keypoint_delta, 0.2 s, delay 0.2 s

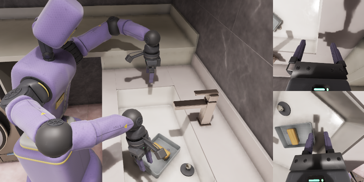R 40 617 382, 26 94 -22, -65 0 -76, 28. L 67 535 775, -1 100 -1, -11 1 99, 68. Camera 1300, 1 63 78, 100 -1 0

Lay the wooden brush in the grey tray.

R467430475525500530472500470 L500500500500500500500500500
